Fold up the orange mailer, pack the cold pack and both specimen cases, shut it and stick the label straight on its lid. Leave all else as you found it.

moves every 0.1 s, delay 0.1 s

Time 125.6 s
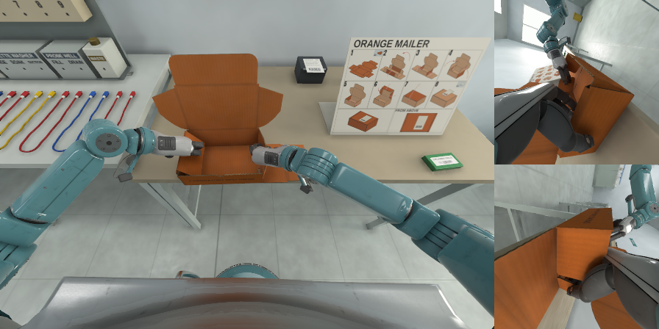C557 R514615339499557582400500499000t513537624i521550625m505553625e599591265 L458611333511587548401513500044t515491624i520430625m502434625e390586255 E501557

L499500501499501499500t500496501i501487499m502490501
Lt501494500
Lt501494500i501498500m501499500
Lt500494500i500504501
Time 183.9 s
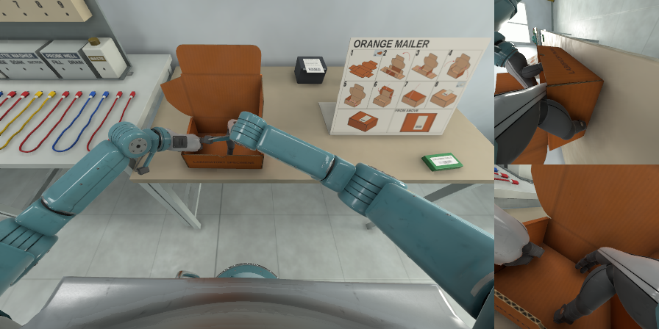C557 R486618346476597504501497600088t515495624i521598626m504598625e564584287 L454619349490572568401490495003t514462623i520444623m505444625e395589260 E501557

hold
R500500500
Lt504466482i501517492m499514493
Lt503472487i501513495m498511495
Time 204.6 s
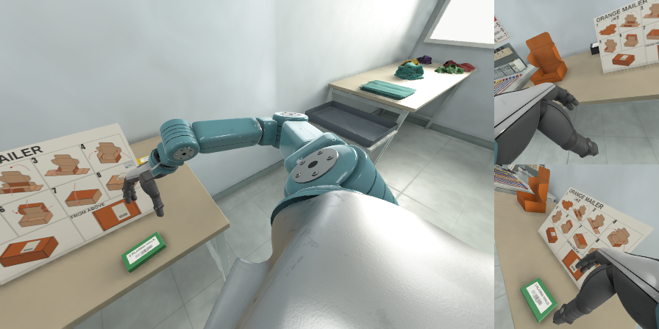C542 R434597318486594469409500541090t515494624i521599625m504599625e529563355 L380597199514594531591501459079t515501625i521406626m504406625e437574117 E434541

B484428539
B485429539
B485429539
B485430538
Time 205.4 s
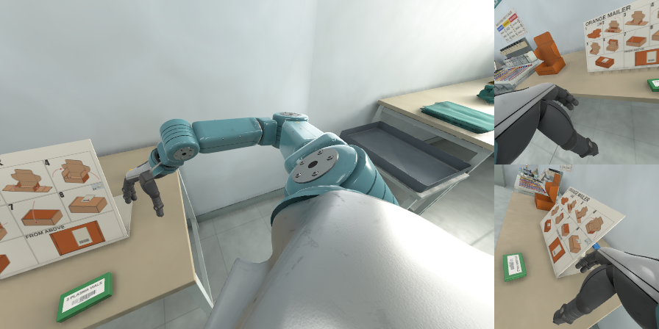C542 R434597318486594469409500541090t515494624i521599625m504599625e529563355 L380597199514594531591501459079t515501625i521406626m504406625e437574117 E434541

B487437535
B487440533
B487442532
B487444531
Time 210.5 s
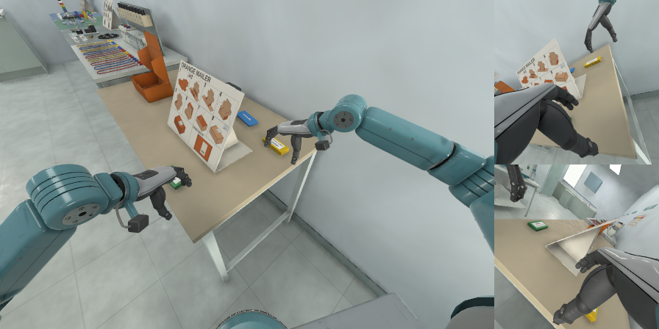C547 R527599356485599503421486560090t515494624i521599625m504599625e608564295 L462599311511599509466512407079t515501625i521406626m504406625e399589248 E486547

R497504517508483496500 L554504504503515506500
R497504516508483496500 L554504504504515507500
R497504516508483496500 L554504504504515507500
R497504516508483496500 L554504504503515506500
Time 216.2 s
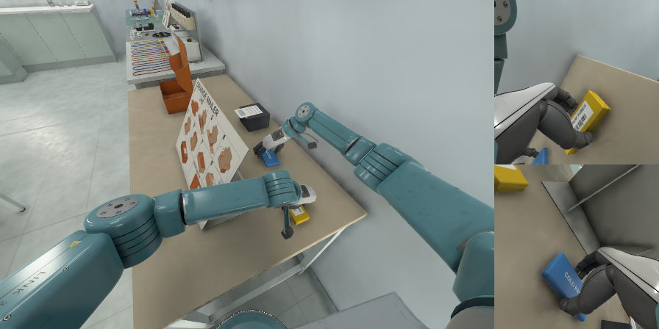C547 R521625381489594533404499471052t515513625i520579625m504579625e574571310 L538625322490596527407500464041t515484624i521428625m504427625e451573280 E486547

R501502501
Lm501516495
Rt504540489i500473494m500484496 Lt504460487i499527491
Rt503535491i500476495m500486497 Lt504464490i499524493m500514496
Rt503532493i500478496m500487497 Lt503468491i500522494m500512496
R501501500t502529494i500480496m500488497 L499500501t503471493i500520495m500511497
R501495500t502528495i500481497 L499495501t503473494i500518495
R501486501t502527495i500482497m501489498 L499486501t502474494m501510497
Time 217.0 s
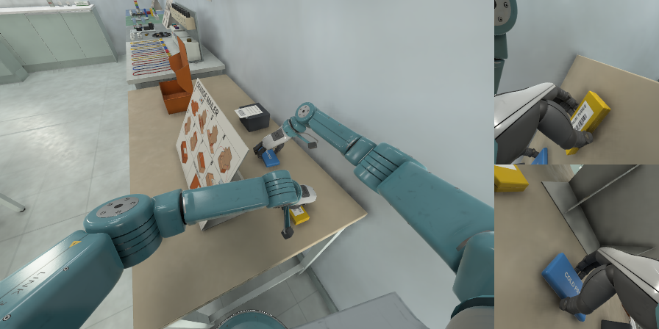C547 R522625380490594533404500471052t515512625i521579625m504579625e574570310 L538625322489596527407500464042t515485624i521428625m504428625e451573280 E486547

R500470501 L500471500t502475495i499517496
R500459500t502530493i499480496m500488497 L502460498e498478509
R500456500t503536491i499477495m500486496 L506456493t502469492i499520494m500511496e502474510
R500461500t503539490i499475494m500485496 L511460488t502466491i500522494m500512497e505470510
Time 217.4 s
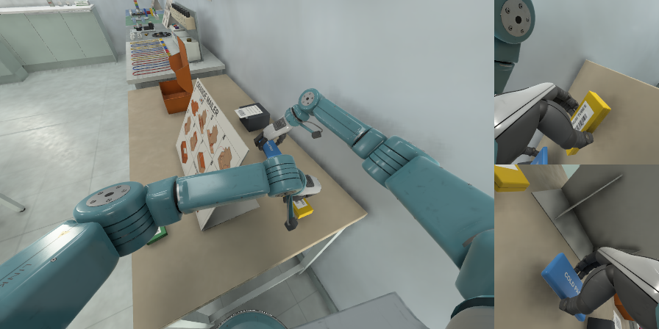C547 R522609381490594533404500471052t515512624i521579625m504579625e578565311 L539609321489596527407500464042t515485624i521428625m504428625e451565283 E486547

R500476500t503541488i499473493m500484496 L508476491t503463489i500524493m500513496e505478507
R500491500 L503492496t503461488i499525492m500514496e502490502
Rt503540489i500474494m501485496
Rt503538490i500475494 Lt503463489i498524492
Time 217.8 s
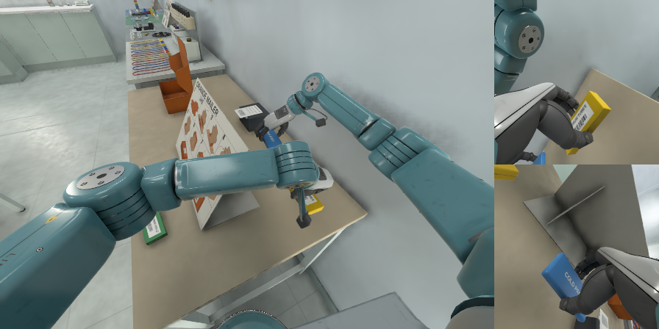C547 R522603381490594533404500471052t515512624i521579625m504579625e579563312 L541603318489596527407500464042t515485624i521428625m504428625e452559285 E486547

Rt502535492i500477495m501486497 Lt503465490i499522493m500513496
Rt502532493i499479496m500488497 Lt502468492i500521494m501512496
Rt502529494i499481496 Lt502470493i500519495m501511497
R499500499t502527495i499482497m500489498 Lt502472494i499518496m501510497
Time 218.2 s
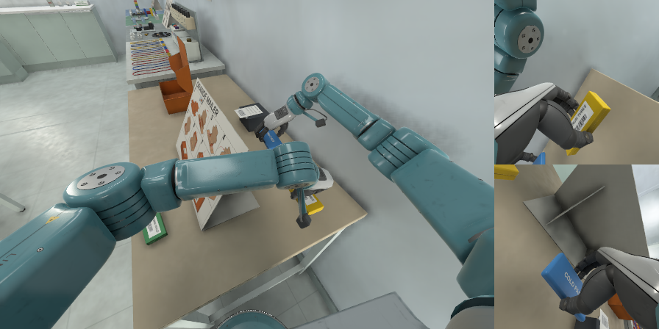C547 R522603381490594533404500471052t515512625i521579625m504579625e579563312 L541603318489596527407500464042t515485624i522428625m504428625e452559285 E486547

Rt501527495 Lt502473494i499517496
Lt502474495
Rt502531493i500480496m500488497 Lt501475495i499516496m500509497
Rt502534492i500478495m500487496 Lt502473494i499517495m500510497
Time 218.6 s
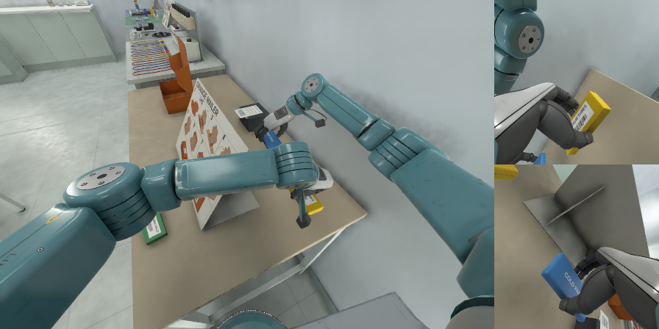C547 R521604380490594533404500471052t515512624i521579625m504579626e579563312 L541604318489596527407500464042t515485625i521428626m504428626e452559285 E486547

Rt502537490i499476494m500486496 Lt502471493i499518495 B498502498
Rt502538490i499475494 Lt502467491i500520494m500511496 B492508494
Lt503464490i499522493m500513496 B484516489
Li499523493 B476524483
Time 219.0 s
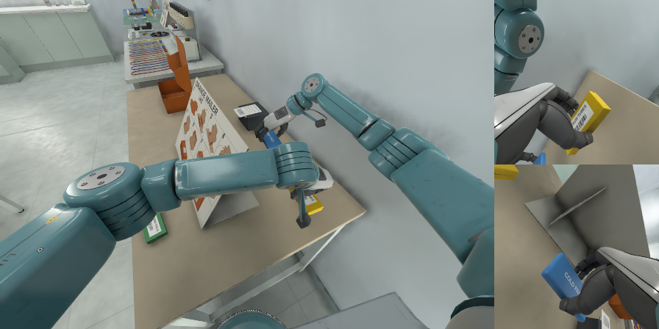C547 R521604380490594532404500471052t515512624i521578625m504579625e578563311 L541604318489596527407500464042t515485624i521428625m504428625e451559284 E486547

Rt503537491i499477495 B469531477
R500499499t502535492i499478495m501487497 Lt503465491i500522494m501512496 B463537473
Rt502533493i500479496m501488497 Lt502467491i500521494 B459541470
Rt502531493i500480496 Lt502469492i500519494m500511496 B457544468
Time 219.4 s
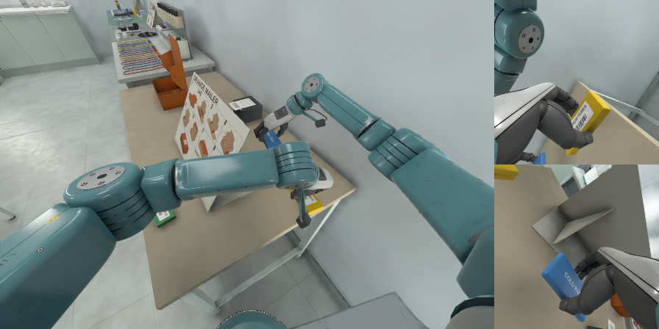C547 R522604380490594533404500471052t515512624i521578625m504579625e579563311 L541604318489596527407500464042t515485624i521428626m504428625e452559285 E486547

Ri500481496 Lt502471493i499518495m500510497 B456546467
Rt502530494m500489497 Lt502472494i499517495 B456545468
Rt502531493 B459542469
Rt502533493i499480496m500488497 B462539472
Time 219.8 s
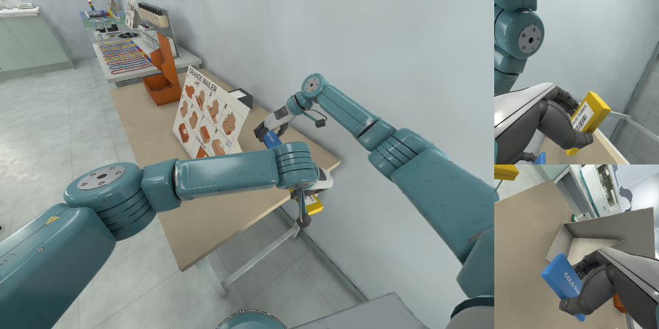C547 R522603381490594533404500471052t515512624i522578625m504579625e579563312 L541603318489596527407500464042t515485625i521429625m504428625e452559285 E486547

B467534475
Rt502534493i499479496m500487497 Lt502470493i499518495 B473527480
Lt502468492i499519495m500511496 B480520485
Lt503467491i499520494 B488512491
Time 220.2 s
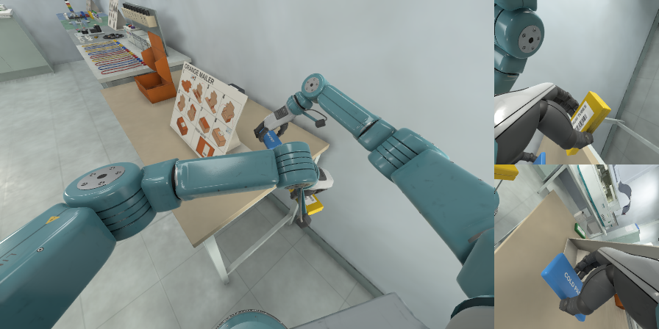C547 R522603381490594533404500471052t515512624i521578625m504579625e579563312 L541603318489596527407500464042t515485624i521429625m504428625e452559285 E486547

Lt503466491
hold
hold
hold
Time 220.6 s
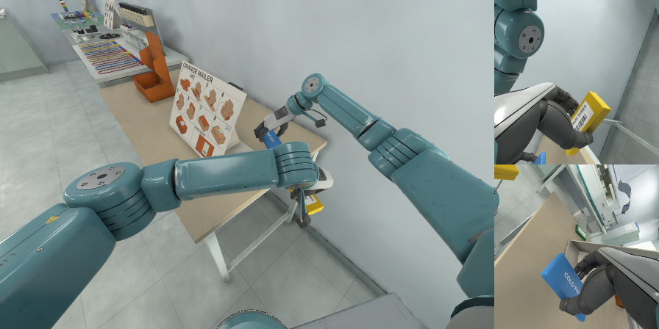C547 R522604380490594533404500471052t515512624i521578625m504579625e579563311 L541604318489596527407500464042t515485624i521428625m504428625e452559285 E486547

Lt502467491
hold
Lt502468492
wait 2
R498499494500506500500 L479499498500494500500
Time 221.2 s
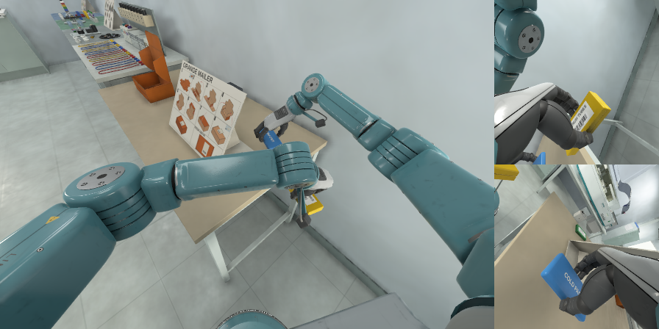C547 R522604380490594533404500471052t515512624i521578625m504579625e579563312 L541604318489596527407500464042t515485624i521429625m504428625e452559285 E486547

R497498487500513500500t503534492 L457499496500488500500
R496498484500515500500 L447498494500486500500t502469493i499519495
R496498484500515500500 L448498494500486500500
R496499484500515500500 L449499495500486500500
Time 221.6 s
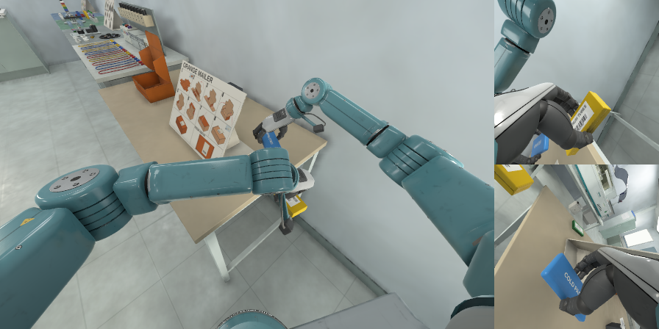C547 R520603375496594534401500489052t515512624i521578625m504579625e588566307 L523603316486596526414500450042t515485624i521428625m504428625e435562284 E486547

R496498484500515500500t503535492i499478495 L448499495499486501500e460499493
R495498484499515501500 L448498495499486501500e461497491
R495498485499515501500 L448498495500486501500e462499488
R496499485499515500500 L448498495500485500500e462500485
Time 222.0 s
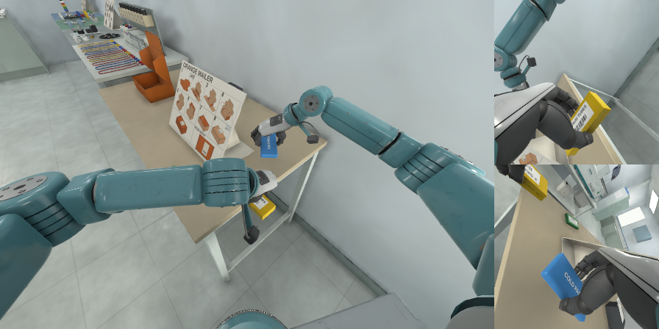C547 R519602369504594534401500511052t515512624i521578625m504579625e594567304 L501602314481596522426500433042t515485624i520428625m504428625e417562280 E486547

R496498485500515500500 L448499495500485500500
R496498485500515500500 L448499495499486501500
R495498484500515500500 L449498495499486501500
R495498484500515500500 L449498495500486501500
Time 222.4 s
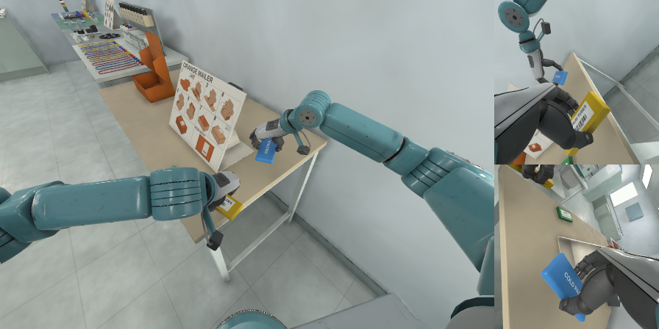C547 R517602362511594532406500533052t515512624i521578625m504579625e595568303 L479602312477596517441500419042t515485625i520428625m504428625e401562271 E486547

R495498485499515500500 L449499495500486501500e466494474
R496499485499515500500 L448499495500486500500e467492472
R496499485500515500500 L449498495500486500500e469493470
R496499485500515500500 L449498495499486501500e472493469
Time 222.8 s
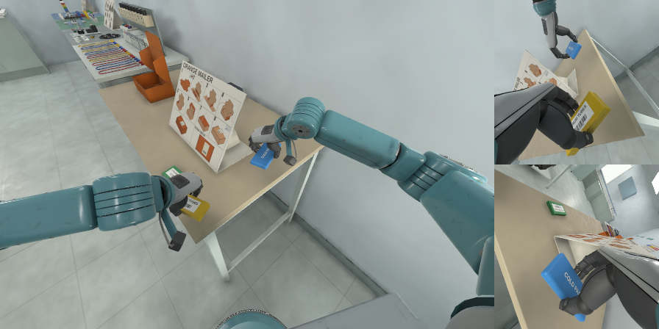C547 R516601355518594529416500554052t515512624i521578625m504579625e593571303 L456601309474596512460501409042t515485625i520428625m504428625e387560259 E486547

R496497485500515500500 L449498495499486501500e474492467
R496498485500516500500 L449499495500486500500e476491466
R495498485500516499500 L448499495500486500500
R496498486499515499500 L448498495500486501500
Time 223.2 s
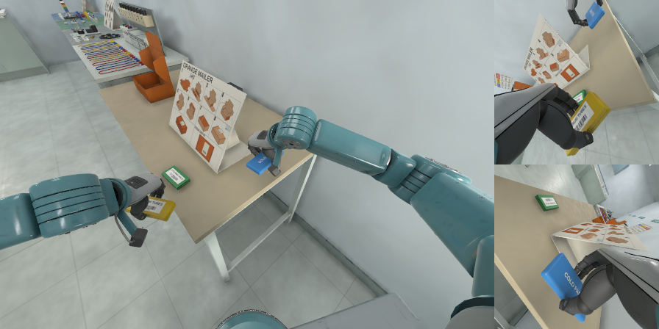C547 R514600349524594524431499572052t515512624i521578625m504579625e588574304 L434600307472596506480500402042t515485625i520428625m504428625e376556244 E486547

R496498485500515500500 L449498495500486501500
R496499485500515500500 L449498495500486500500
R495498485500515499500 L448498496500486500500
R496498486499515499500e480502504 L448499495500486501500
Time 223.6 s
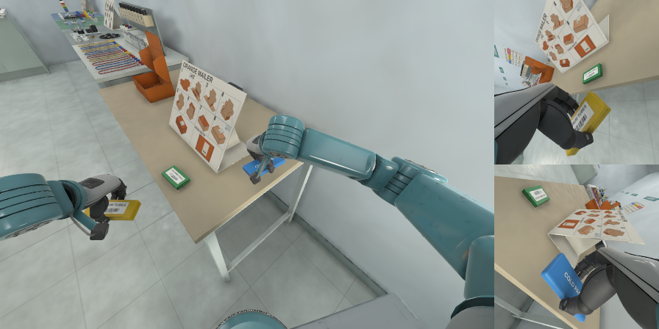C547 R513600342529594518449499586052t515512624i521578625m504579625e580576305 L412600304471596500500500400042t515485625i520428625m504428625e370552229 E486547

R496498485499515500500e481502504 L449498495500486501500
R496498485500515500500e481498505 L449498495500486500500
R495499486500513499500e488477515 L452499495500487500500
R497499492500509499500e496473515 L470499497500492500500t501469493i500519495
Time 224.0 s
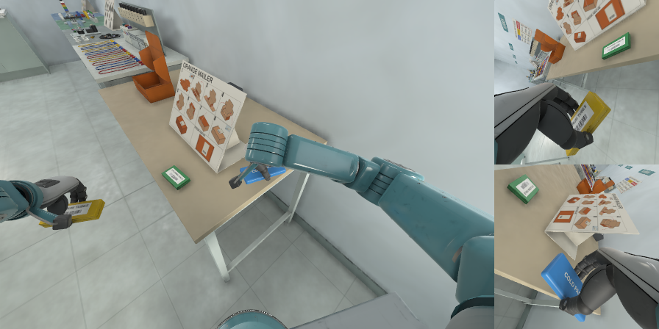C547 R511599335532594511469500595052t515512624i521578625m504579625e573573309 L389599302472596494521500402042t515485625i520428625m504428625e368548218 E486547

Re500486507 L490499499
hold
hold
L500500500
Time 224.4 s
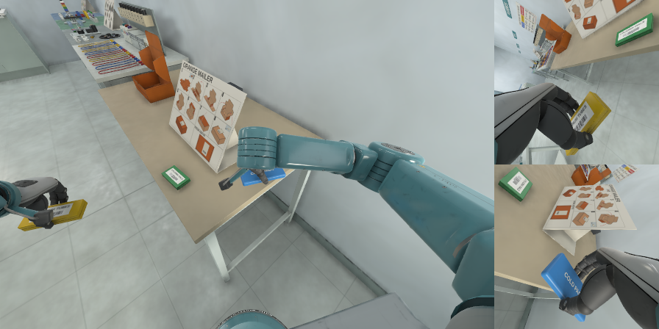C547 R511599334533594509474500597052t515512624i521578625m504579625e573569310 L384599301472596492526500403042t514486624i521429625m504428625e368548217 E486547

hold
hold
B501503499
B502507497
B503510495
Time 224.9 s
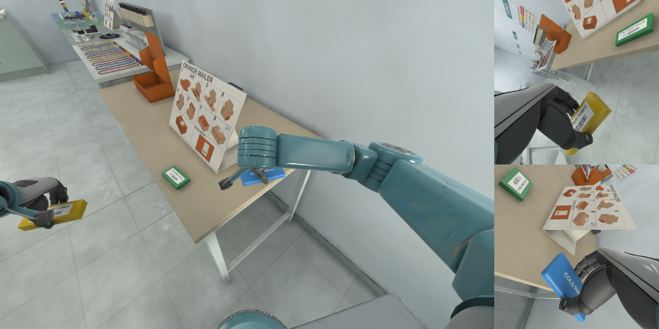C547 R511599334533594509474500597052t515512624i521578625m504579625e572569310 L384599302472596492526500403042t514486624i521429625m504428625e367548218 E486547

B504514493
B505517491
B506520490
B507523489
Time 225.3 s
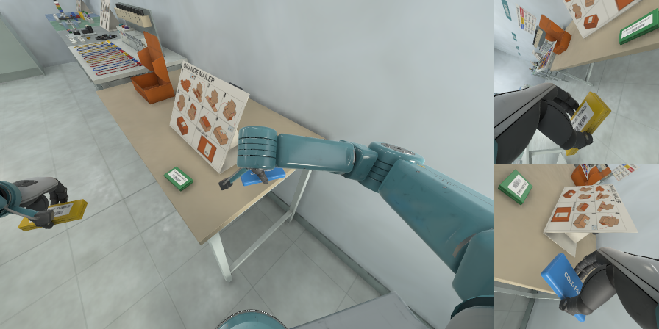C547 R511599334533594509474500597052t515512624i521578625m504579625e572569310 L384599302472596492526500403042t514486624i521429625m504428625e367548218 E486547

B508527487
B509530485
B510533484
B511535483
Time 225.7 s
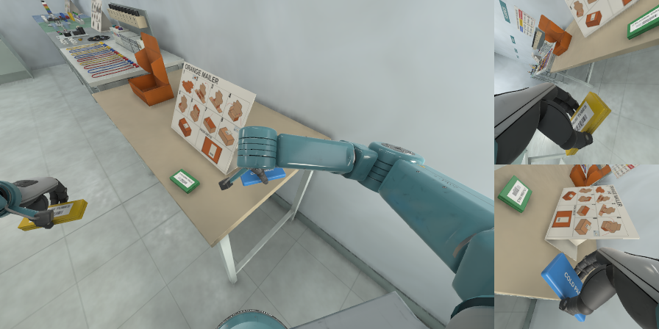C547 R511599334533594509474500597052t515512624i521578625m504579625e571569310 L384599302472596492526500403042t514486624i521429625m504428625e366548218 E486547

B512538481
B513542480
B514545479
B515547477
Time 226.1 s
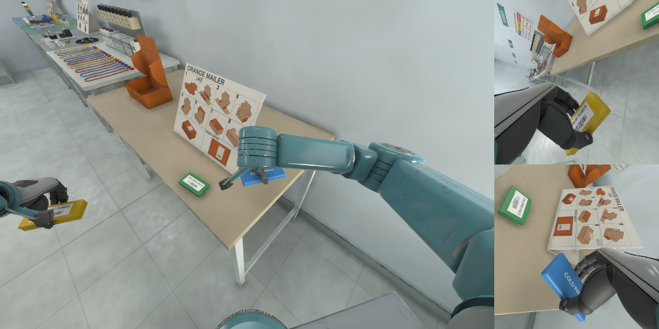C547 R511599334533594509474500597052t515512624i521578625m504579625e571569310 L384599302472596492526500403042t514486624i521429625m504428625e365548219 E486547

B516549476
Lt503470493m501510497 B516551475
B517553473
B518556472
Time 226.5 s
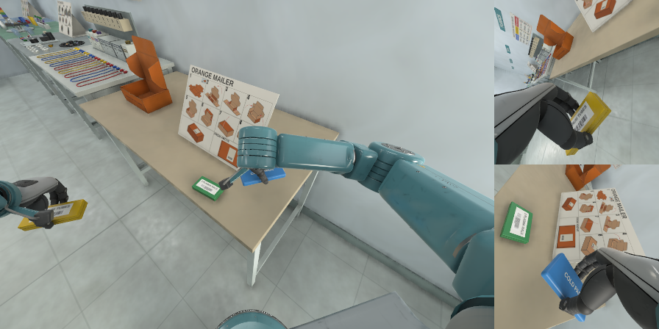C547 R511599334533594509474500597052t515512624i521578625m504579625e571569310 L384599302472596492526500403042t514486624i521429625m504428625e365548219 E486547

Lt503468492 B518558472
R500500500 B519560471
B520562470
B520563469
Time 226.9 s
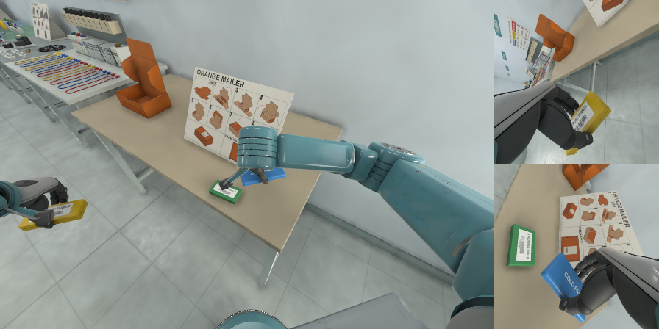C547 R511599334533594509474500597052t515512624i521578625m504579625e570569310 L384599302472596492526500403042t515485624i521429625m504428625e364548219 E486547

B521564468
B522566468
B522567467
B522568466
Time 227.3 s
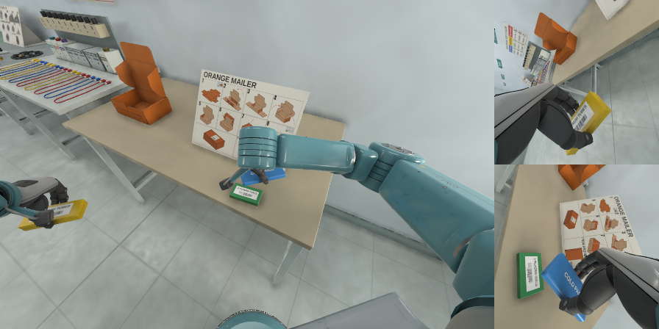C547 R511599334533594509474500597052t515512624i521578625m504579625e570569310 L384599302472596492526500403042t515485624i521429625m504428625e364548219 E486547

B522569466
B522569466
B523570466
Lt504469493 B523570466
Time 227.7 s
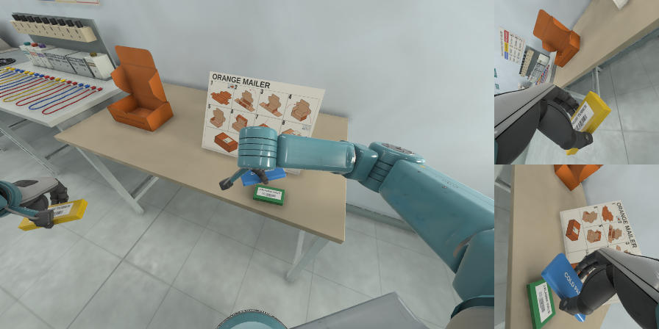C547 R511599334533594509474500597052t515512624i521578625m504579625e570569310 L384599302472596492526500403042t515485624i521429625m504428625e364548220 E486547

B523570465
B523570465
B523571465
B522570466
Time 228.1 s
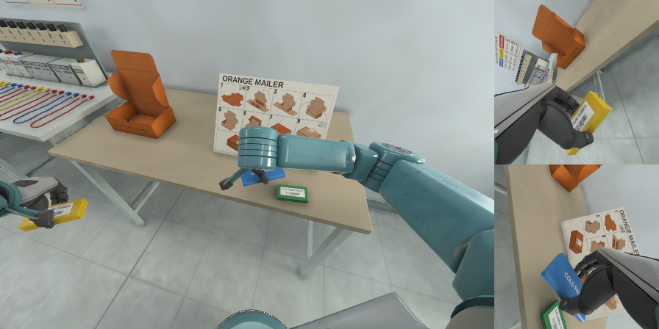C547 R511599334533594509474500597052t515512624i521578625m504579625e570569310 L384599302472596492526500403042t516485625i521429625m504428625e364548220 E486547

B522570466
B522569466
B522568466
B522567467
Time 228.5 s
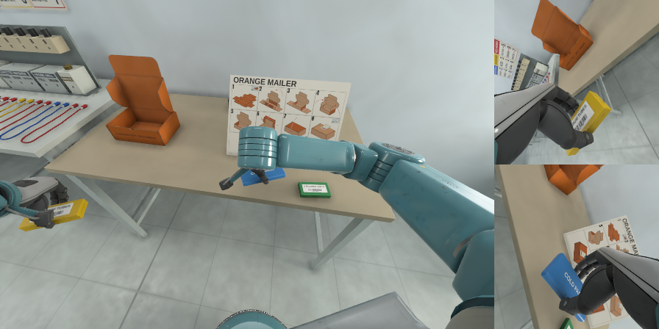C547 R511599334533594509474500597052t515512624i521578625m504579625e571569310 L384599302472596492526500403042t516485625i521429625m504428625e364548220 E486547

B522566468
B521565469
B520564469
B520562469
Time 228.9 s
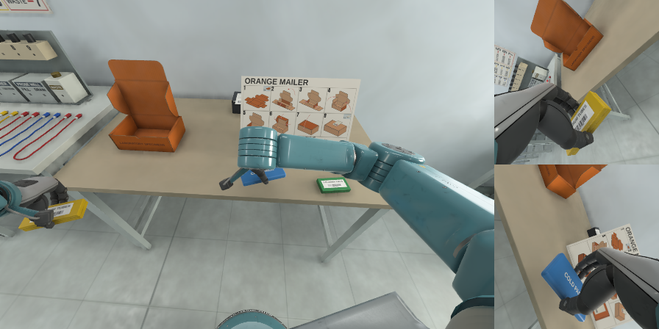C547 R511599334533594509474500597052t515512624i521578625m504579625e571569310 L384599302472596492526500403042t516485625i521429625m504428625e365548219 E486547

B519560470
B519558472
B518556473
B517554473
